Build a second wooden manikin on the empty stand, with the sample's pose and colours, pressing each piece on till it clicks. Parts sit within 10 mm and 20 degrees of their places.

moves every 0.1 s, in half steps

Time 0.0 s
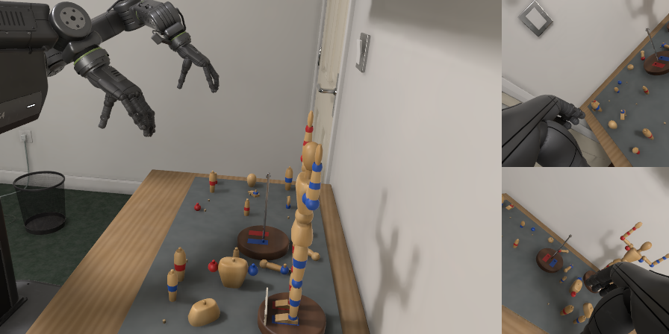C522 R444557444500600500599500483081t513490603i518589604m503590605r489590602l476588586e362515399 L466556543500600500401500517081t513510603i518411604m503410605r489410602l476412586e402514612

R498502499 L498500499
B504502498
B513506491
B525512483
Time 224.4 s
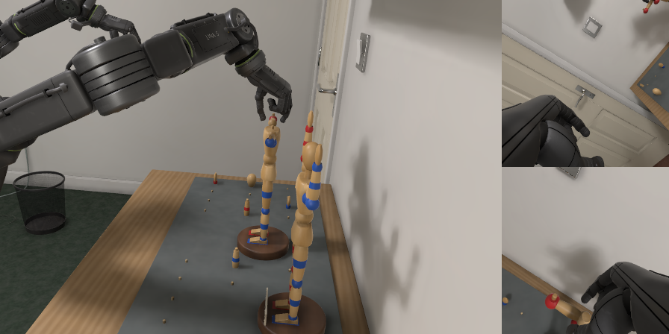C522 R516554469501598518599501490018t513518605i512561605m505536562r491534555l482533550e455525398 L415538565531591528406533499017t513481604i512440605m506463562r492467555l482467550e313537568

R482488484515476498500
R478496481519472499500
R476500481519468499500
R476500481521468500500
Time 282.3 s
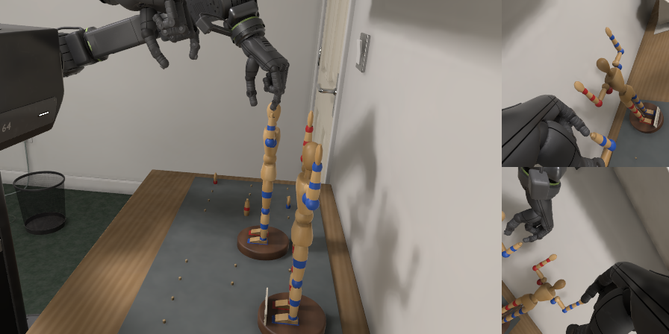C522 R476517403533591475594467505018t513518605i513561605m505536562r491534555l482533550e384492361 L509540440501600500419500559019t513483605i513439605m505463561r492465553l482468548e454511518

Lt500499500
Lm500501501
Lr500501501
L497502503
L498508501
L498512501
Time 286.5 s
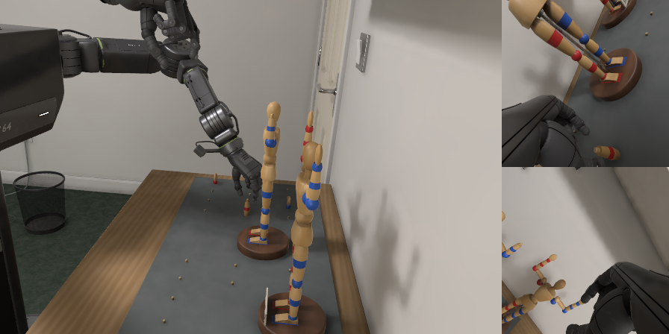C522 R476517403533591475594467505018t513518605i513561605m505536562r491534555l482533550e384492361 L505614492510599514419500559019t513483605i513438606m505464562r491466555l482468550e448540560

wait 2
L499502502
hold
L498504501t500497500i500505500
L498514499t500494500i500507500
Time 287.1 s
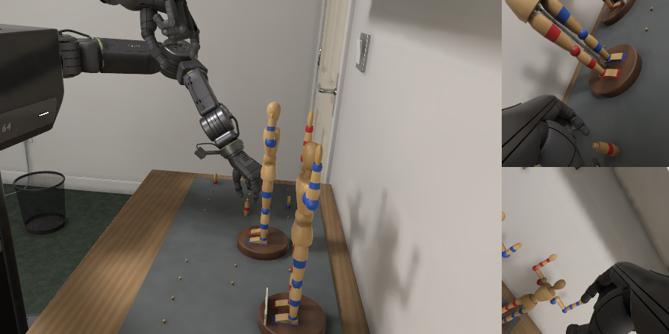C522 R476517403533591475594467505018t513518605i513561605m505536562r491534555l482533550e384492361 L506615493510599514419500559019t513482605i513439606m505464562r491466555l482468550e448541560

L498526499i500507500
L498530499t500495500i500507500
L498526499t500495500i500507500
L498518499t500496500i501507500
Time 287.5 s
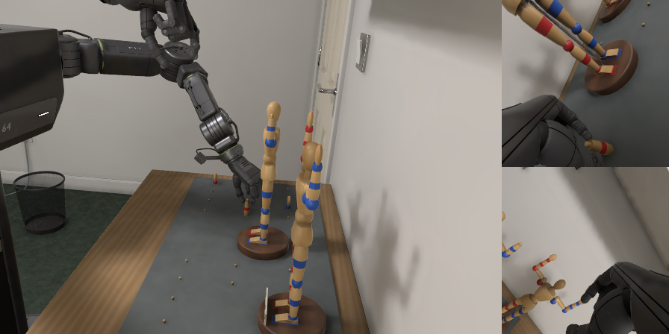C522 R476517403533591475594467505018t513518605i513561605m505536562r491534555l482533550e384492361 L506618493510599514419500559008t513476605i513447606m505464562r491466555l482468550e448543559

Lt500495500i501508500
Lt500495500i501508499
Lt500497499i500505498
Lt500494498i501508497m500500498r500500498l501499499
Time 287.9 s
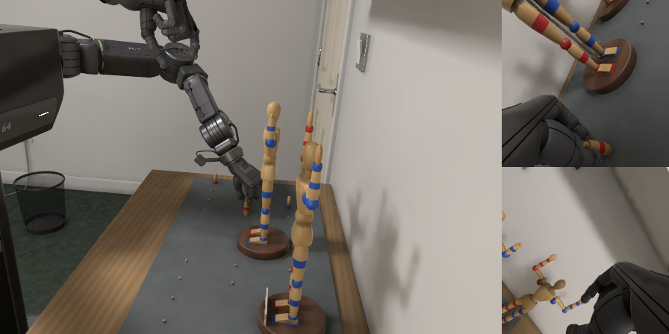C522 R476517403533591475594467505018t513518605i513561605m505536562r491534555l482533550e384492361 L506619493510599514419500559003t513474605i513452607m505464562r491466555l482468550e448544559

Li501507497m500500497l501500498
Lt501493498r500500497
Lm500500497l500500498
hold
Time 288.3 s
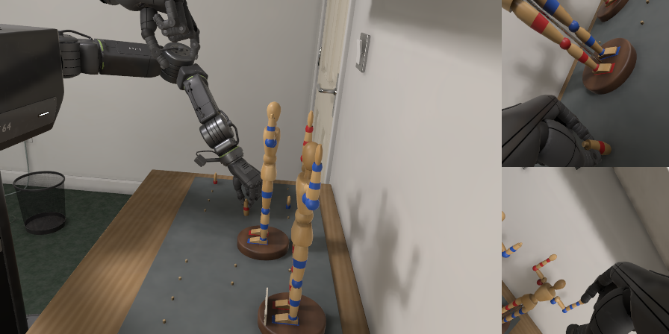C522 R476517403533591475594467505018t513518605i513561605m505536562r491534555l482533550e384492361 L506619493510599514419500559003t513473605i513452606m505464559r491466553l482467548e448544559

Lm500500497r500500498l500499498
hold
Lr500499498
Lm500499499l500499499
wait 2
L498496499
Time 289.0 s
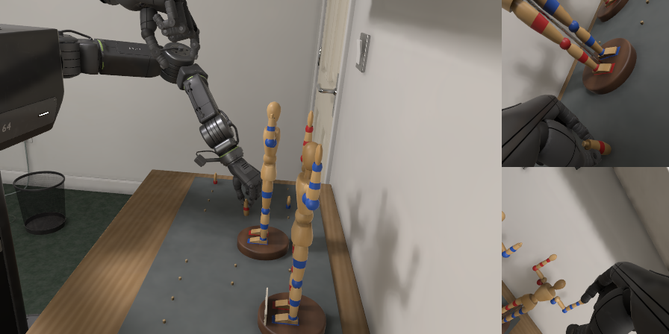C522 R476517403533591475594467505018t513518605i513561605m505536562r491534555l482533550e384492361 L506619493510599514419500559003t513473605i513452606m505463556r491466550l482466545e448544559

L498490499
L498482499
L498472499
L498452499
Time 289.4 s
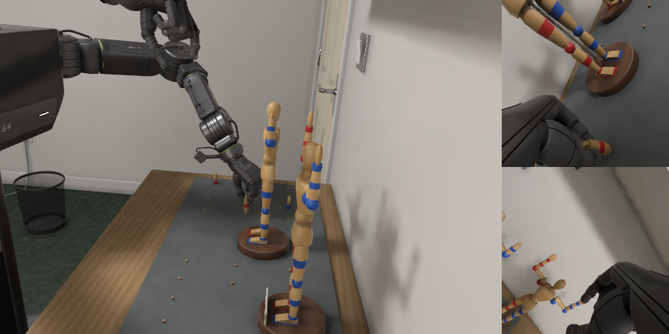C522 R476517403533591475594467505018t513518605i513561605m505536562r491534555l482533550e384492361 L506617493510599514419500559003t513473605i513452606m505463556r491466550l482466545e448543560

L498430499
L499404498e492446512
L499382496e493438508
L500368494e492430506
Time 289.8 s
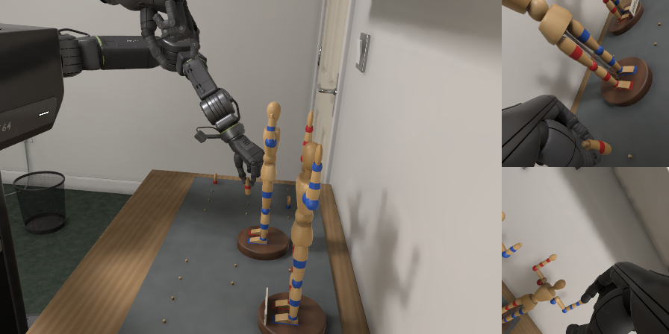C522 R476516403533591475594467505018t513518605i513561605m505536562r491534555l482533550e384491361 L506604492510599514419500559003t513473605i513452606m505463556r491466550l482466545e447536562

L502360492
L503356490
L503354488
L506354487
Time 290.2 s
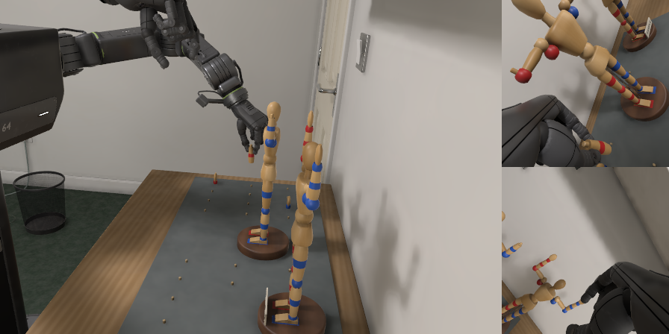C522 R476517403533591475594467505018t513518605i513561605m505536562r491534555l482533550e384491361 L507578491510599514419500559003t513473605i513452606m505463556r491466550l482466545e445526563

L506354485e498436479
L510356480e500436473
L516360475e503436461
L527370464
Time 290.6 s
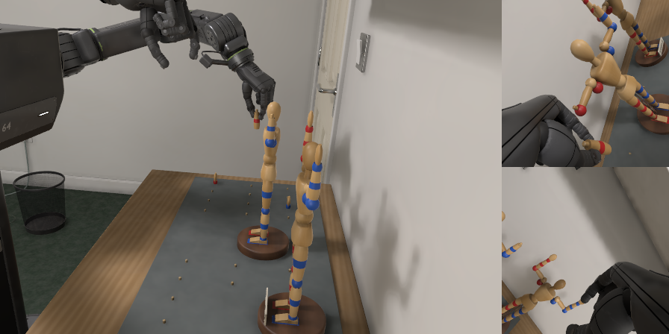C522 R476517403533591475594467505018t513518605i513561605m505536562r491534555l482533550e384491361 L509556488510599514419500559003t513473605i513452606m505463556r491466550l482466545e444517560

L539388453
L545424446
L544462448
L532488463
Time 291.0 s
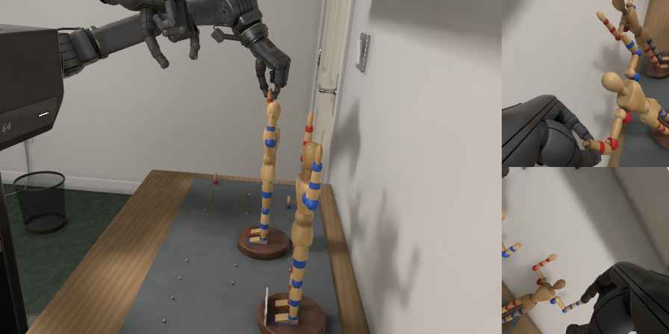C522 R476517403533591475594467505018t513518605i513561605m505536562r491534555l482533550e384492361 L516544480509599514419499559003t513473605i513452606m505463556r491466550l482466545e448511549

hold
hold
hold
hold
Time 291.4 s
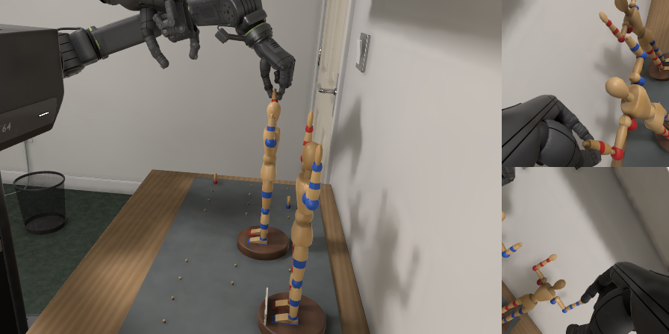C522 R476516403533591475594467505018t513518605i513561605m505536562r491534555l482533550e384492361 L518544478510599514419500559003t513473605i513452606m505463556r491466550l482466545e449511546

hold
L499504502498500506500
L499506502497500510500
L499508502499500510500
L499508502
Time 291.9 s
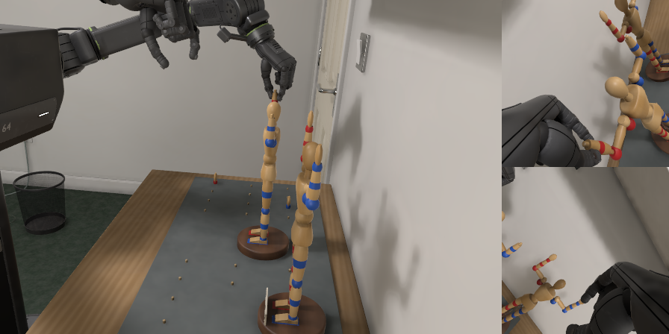C522 R476517403533591475594467505018t513518605i513561605m505536562r491534555l482533550e384492361 L518545478506599513419497559003t513473605i513452606m505463556r491466550l482466545e450512545

L498510501
L498512501
L498514501
L498514501
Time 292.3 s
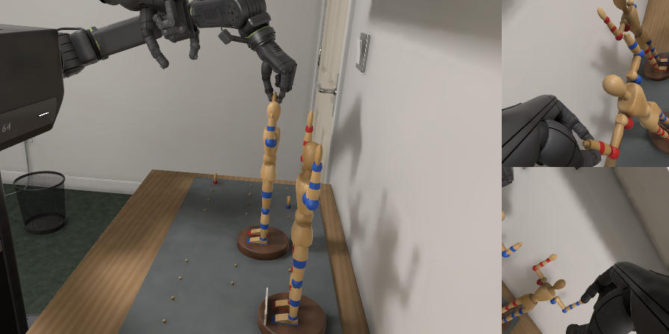C522 R476517403533591475594467505018t513518605i513561605m505536562r491534555l482533550e384492361 L518546478505599513419496559003t513473605i513452606m505463556r491466550l482466545e450512545

L498512501
hold
hold
hold
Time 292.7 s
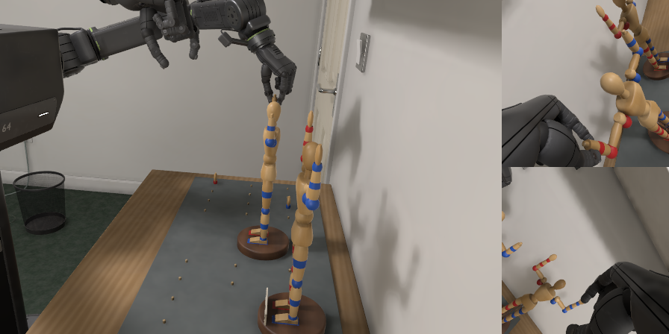C522 R476516403533591475594467505018t513518605i513561605m505536562r491534555l482533550e384492361 L518547478505599513419496559003t513473605i513452606m505463556r491466550l482466545e450513545

L498502501t501497499i501503499
L498500501t501500500i500501500
Lt500501500i500499500
L495498503t500502500i500498500
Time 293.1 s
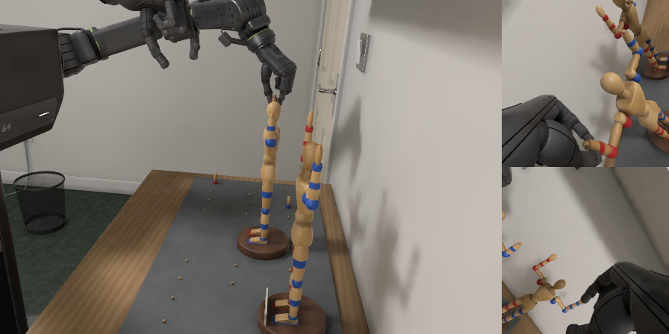C522 R476517403533591475594467505018t513518605i513561605m505536562r491534555l482533550e384492361 L518547478505599513419496559005t513475605i513451606m505462556r491466550l482466545e450513545

Lt500502500i500498500
L496494501t500503500i499497500
L496474501t500507500i499490500m500500502r500500502l500500501
L496454501t500507500i499489500r500501504l500500502e496476486
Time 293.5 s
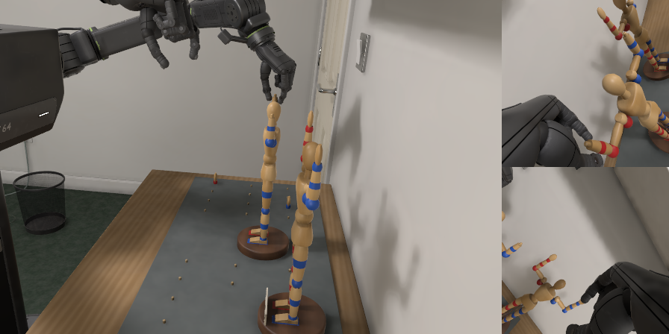C522 R476517403533591475594467505018t513518605i513561605m505536562r491534555l482533550e384492361 L517545479505599513419496559013t513479605i513445606m505463557r491466551l482466546e450512545

L489452501t500504500
L481464501498500501500m500500502l501502503
L466476501491500504500r500500502l501501503
L459482505486500506500m500500502
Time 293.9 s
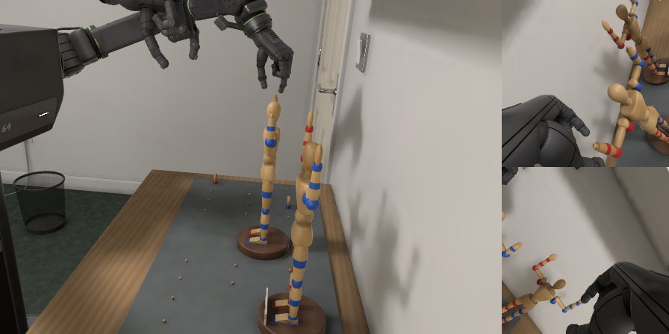C522 R476517403533591475594467505018t513518605i513561605m505536562r491534555l482533550e384492361 L514539478504599511419497559019t512482605i512439606m506463559r492467555l482467549e449509545

L473496515481498507500m500500502l500500501
L489508524479498506500
L500514523484500506500m500500502
hold
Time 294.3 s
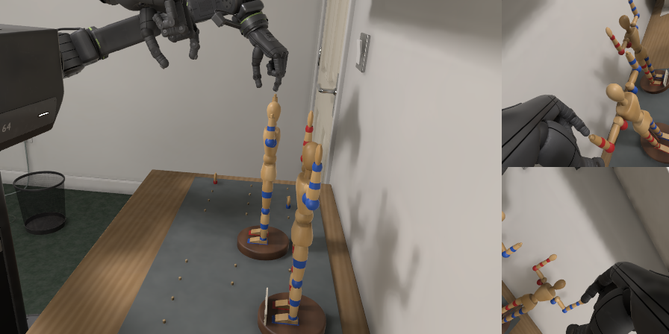C522 R476516403533591475594467505018t513518605i513561605m505536562r491534555l482533550e384492361 L512539481501600502419500559019t512482605i512439606m506463561r492467555l482467550e447512551

L500506506
hold
Lm500501501
hold
L498502501
L498506501
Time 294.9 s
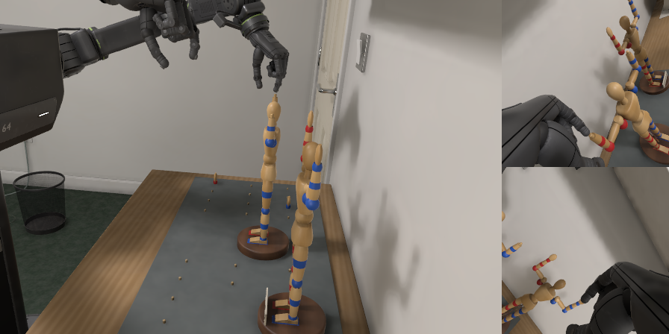C522 R476517403533591475594467505018t513518605i513561605m505536562r491534555l482533550e384492361 L513540481500600500419500559018t513482605i512439606m506464562r492467555l482467550e447512552

L498510501
L497518503
L498522508
L499524510
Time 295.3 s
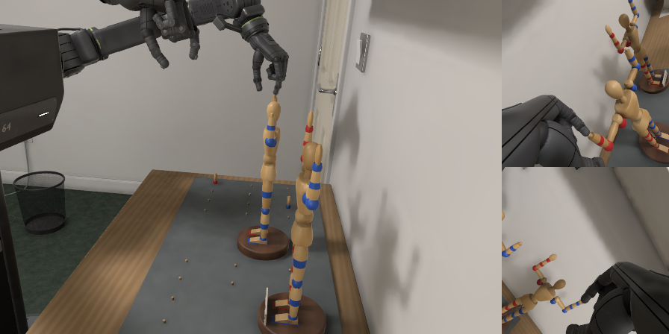C522 R476517403533591475594467505018t513518605i513561605m505536562r491534555l482533550e384492361 L513541482500600500419500559018t513482605i512439606m506464562r492467555l482467550e447513553

L501526511
L502524507i501501500
L501522504
Li501500500
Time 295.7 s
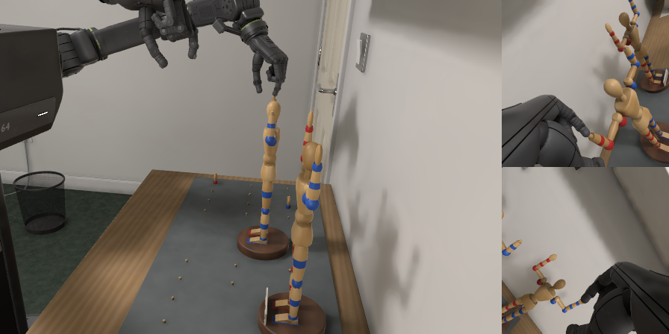C522 R476516403533591475594467505018t513518605i513561605m505536562r491534555l482533550e384492361 L513543483502600499419502559017t513482605i513441605m506464562r492467555l482467550e447514554

Li500499500
Li500498500
hold
L499516502i500497501
hold
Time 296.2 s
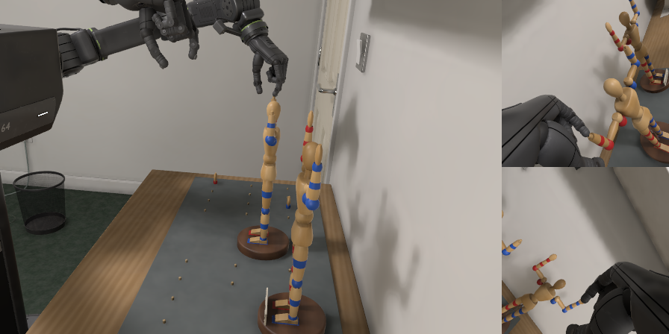C522 R476516403533591475594467505018t513518605i513561605m505536562r491534555l482533550e384492361 L513543483502600499419502559017t512482605i513440604m506464562r492467555l482467550e447515554

L499514502t500497499
L497500495t500499500i500499501
L495486490e500482485
L495478490
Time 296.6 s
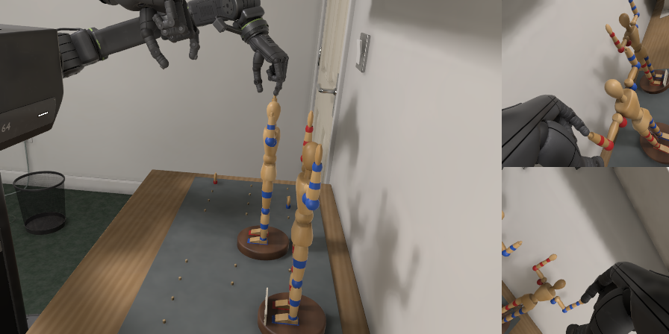C522 R476517403533591475594467505018t513518605i513561605m505536562r491534555l482533550e384492361 L513542482501600500419501559017t513481605i512438605m506464562r492467555l482467550e447514553

L494476498i500501501
L489486518497494503500
L486508540494488505500i500501500
L495544553492482506500
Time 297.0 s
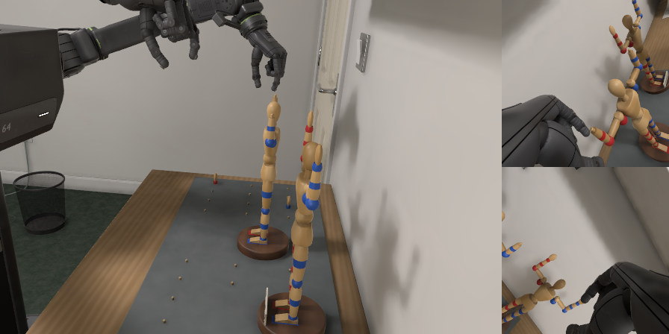C522 R476517403533591475594467505018t513518605i513561605m505536562r491534555l482533550e384492361 L512540484499600499418500557017t512481605i513439606m506464562r492467555l482467550e446512554

L511580555490480507500
L524608547488480507500
L532624539488480507500e505550520
L535630531488478505500e507548512
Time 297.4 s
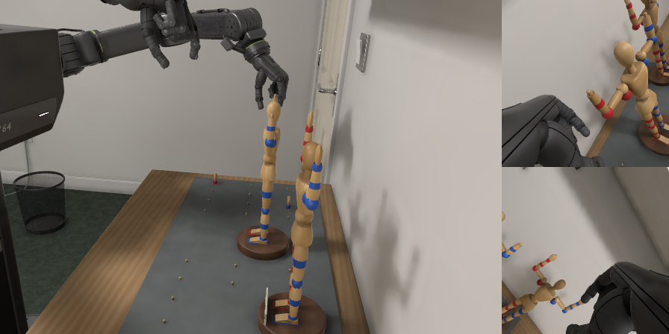C522 R476516403533591475594467505018t513518605i513561605m505536562r491534555l482533550e384492361 L515554491496600493412500548017t512481605i513440606m506464562r492467555l482467550e445520560

L538630528488478505500e509548505
L538632526488478505500e511552499
L540632526488478505500e515556492
L542632529486478504500e513558491
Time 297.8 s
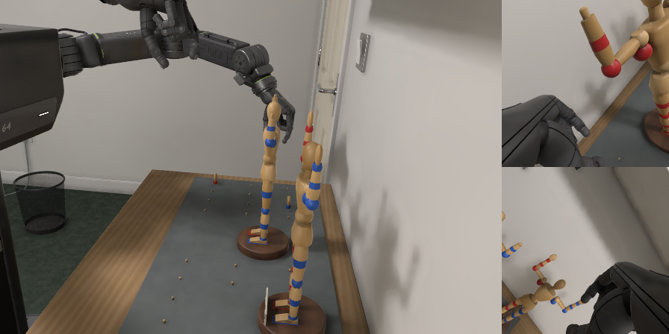C522 R476516403533591475594467505018t513518605i513561605m505536562r491534555l482533550e384492361 L522577496494599485407500536017t512481605i513440606m506464562r492467555l482467550e446528561

L541632531486476504500e512558489
L540632535484474504500e512560487
L539630538485472502500
L536628540483472501500
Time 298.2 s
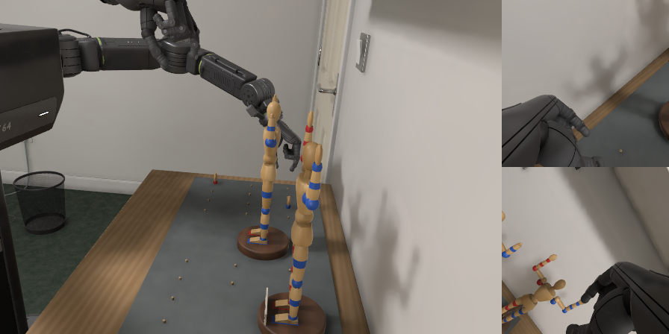C522 R476516403533591475594467505018t513518605i513561605m505536562r491534555l482533550e384491361 L528595500493597477403499525017t512481605i513440606m506464562r492467555l482467550e448537559

L534622541483472501500
L529610536485474502500
L523592530487478500500
L513562518
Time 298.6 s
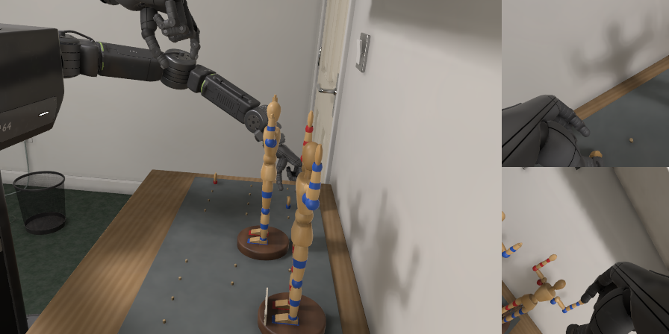C522 R476517403533591475594467505018t513518605i513561605m505536562r491534555l482533550e384491361 L533614506496594467401499510017t512481605i513440606m506464562r492467555l482467550e449547556

hold
L501514502499496498500
L500504500
hold
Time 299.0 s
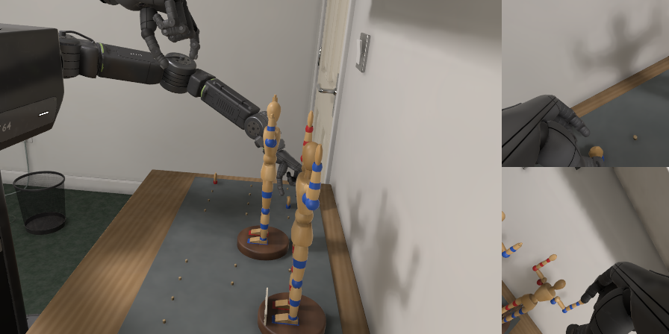C522 R476516403533591475594467505018t513518605i513561605m505536562r491534555l482533550e384491361 L534617507497594466400500508017t512481605i513440606m506464562r492467555l482467550e449550555

hold
L498514499t500494500i500506500
L498526499
L498532499t500494500i500506500
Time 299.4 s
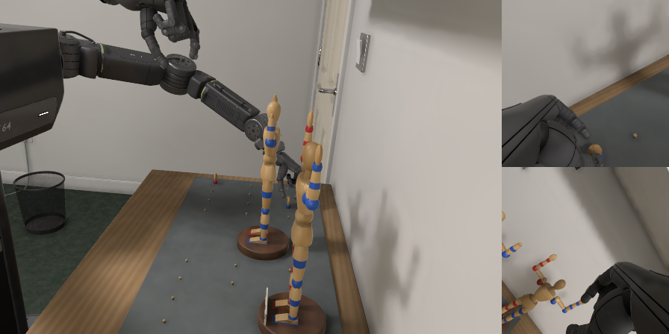C522 R476517403533591475594467505018t513518605i513561605m505536562r491534555l482533550e384491361 L534619507497594466400500508010t513476605i513445606m506464562r492467555l482467550e449551555

L498528499t500495500i500506500
Lt500495500i501506500
Lt500495500i501507500
Lt500495500i501507500
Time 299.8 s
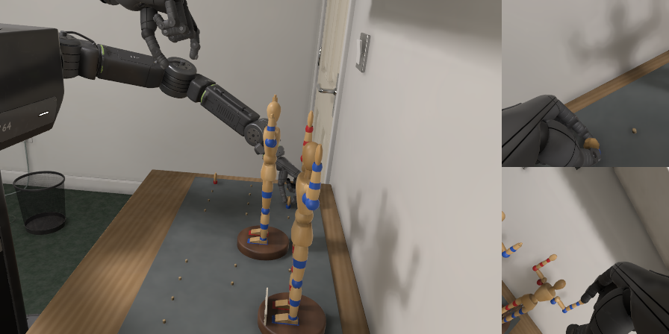C522 R476517403533591475594467505018t513518605i513561605m505536562r491534555l482533550e384491361 L534622507498594466400500508001t513471605i513451606m506464562r492467555l482467550e449553554

Lt500495500i501507500
Lt500496498i500505498
Lt501491497i501509496m500500498r500499498l500500499
Lt501490496i501507497m500500497r500500497l501500498
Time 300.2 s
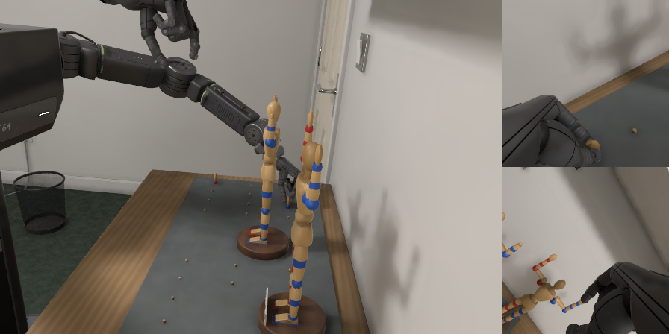C522 R476517403533591475594467505018t513518605i513561605m505536562r491534555l482533550e384491361 L534621507498594466400500508000t512472605i514455606m506464561r492466554l482467549e449553554

Li501505497
Lt501490497m500500497r500500498l501500498
hold
Li501507497m500500497r500500498l500500498
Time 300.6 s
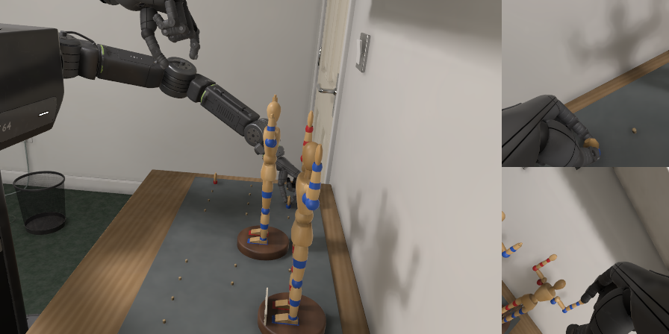C522 R476517403533591475594467505018t513518605i513561605m505536562r491534555l482533550e384491361 L534622507498594466400500508000t513470604i513452606m506464558r492466552l483467547e449553554

L498496499
L498490499e502488501
L498482499m500500498r500499498l500499498e504480501
L496474499e503476505
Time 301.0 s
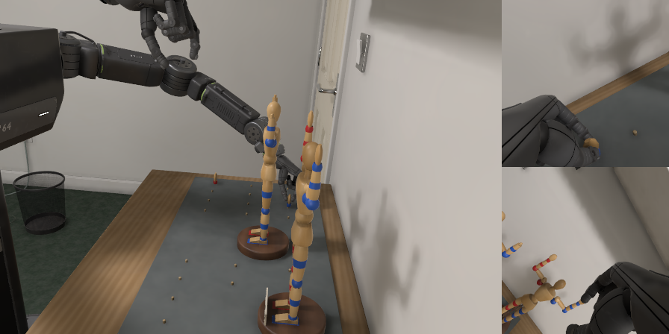C522 R476517403533591475594467505018t513518605i513561605m505536562r491534555l482533550e384491361 L534620507498594466400500508000t513470604i513452606m506464556r492466550l482467545e450552554

L487458494
L473440486m500499499r500499499l500499499
L453422474
L435410464
